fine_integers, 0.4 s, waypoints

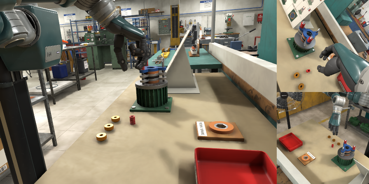R 431 -191 177, 0 0 -100, 91 42 -1, 26, tips 15 26 124, 24 67 126, 6 67 125, -10 40 66, -22 39 59. Base. Camera 484 -772 264, -6 96 -28, 100 5 -7
43140,-19106,17666,-16884,-26458,66,2617,1521,2614,12441,2409,6721,12556,627,6742,12515,-989,4032,6589,-2163,3934,5937,0,0,0

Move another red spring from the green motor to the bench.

46697,-3409,20741,-16817,-26458,75,2593,1534,2594,12444,2413,6796,12556,623,6696,12522,-996,4029,6544,-2073,3956,5935,4,0,-2
